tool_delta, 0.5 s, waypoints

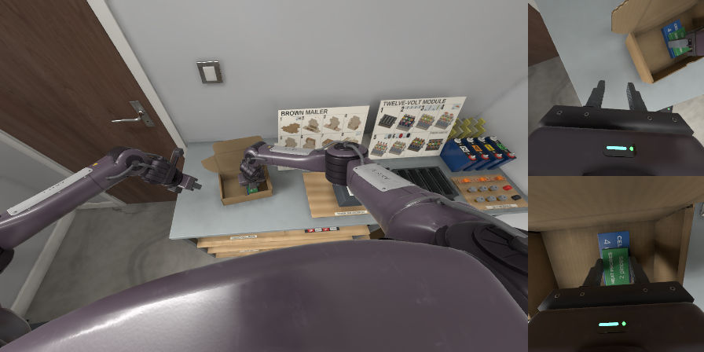R -57 748 414, -5 98 20, 98 0 21, 46. L -285 627 345, 15 94 29, 94 -4 -34, 40. Base. Head -12 58. Camera 779, 0 85 53, 100 0 0

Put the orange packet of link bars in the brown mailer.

R505501477499500501508 L500500500 B500500500
